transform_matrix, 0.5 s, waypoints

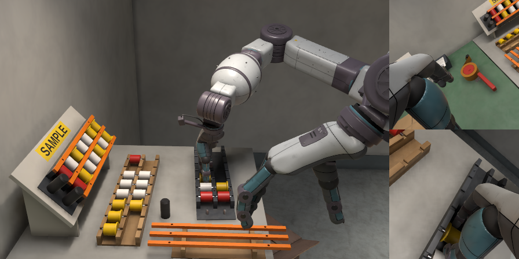R 665 -193 38, -4 38 -92, 8 -92 -38, 20, tips 22 30 153, 23 86 155, 9 54 84. L 520 398 335, 0 0 -100, -100 0 0, 119, tips 22 14 152, 30 -130 154, 6 -130 154. Base. Camera 654 929 726, 4 -91 -42, -100 -4 0
right matrix: 0.996 0.083 -0.037 0.665 0.091 -0.920 0.382 -0.193 -0.002 -0.384 -0.923 0.038; gripper: 0.020; thumb: 0.022 0.030 0.153; index: 0.023 0.086 0.155; middle: 0.009 0.054 0.084
left matrix: 0.000 -1.000 -0.002 0.520 -1.000 0.000 -0.001 0.398 0.001 0.002 -1.000 0.335; gripper: 0.119; thumb: 0.022 0.014 0.152; index: 0.030 -0.130 0.154; middle: 0.006 -0.130 0.154
base: 0.000 0.000 0.000

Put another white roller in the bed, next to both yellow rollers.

right matrix: 0.996 0.088 -0.030 0.703 0.093 -0.917 0.389 -0.205 0.007 -0.390 -0.921 0.089; index: 0.022 0.086 0.155; middle: 0.008 0.055 0.092
left matrix: 0.000 -1.000 0.000 0.520 -1.000 0.000 0.000 0.397 0.000 0.000 -1.000 0.334
